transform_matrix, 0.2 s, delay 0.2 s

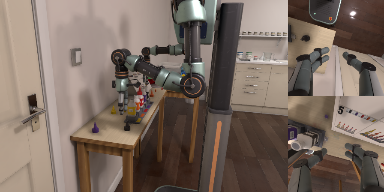R 394 -492 150, 0 0 -100, 35 -94 0, 45, tips 0 -31 145, 12 30 147, -12 31 146. L 328 253 183, 0 0 -100, -22 98 0, 34, tips 0 26 145, 12 -25 146, -12 -25 146. Base. Camera 24 1097 513, 23 -93 -28, -97 -24 2
right matrix: 0.936 0.351 -0.003 0.394 0.351 -0.936 0.003 -0.492 -0.001 -0.004 -1.000 0.150; gripper: 0.045; thumb: 0.000 -0.031 0.145; index: 0.012 0.030 0.147; middle: -0.012 0.031 0.146
left matrix: -0.976 -0.219 -0.005 0.328 -0.219 0.976 0.000 0.253 0.005 0.001 -1.000 0.183; gripper: 0.034; thumb: 0.000 0.026 0.145; index: 0.012 -0.025 0.146; middle: -0.012 -0.025 0.146
base: 0.000 0.000 0.000

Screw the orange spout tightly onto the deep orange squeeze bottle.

right matrix: 0.685 0.729 -0.003 0.370 0.729 -0.685 0.002 -0.568 0.000 -0.004 -1.000 0.102; thumb: 0.000 -0.032 0.145; middle: -0.012 0.032 0.146
left matrix: -0.976 -0.219 -0.004 0.328 -0.219 0.976 -0.001 0.253 0.004 0.000 -1.000 0.183; middle: -0.012 -0.026 0.146
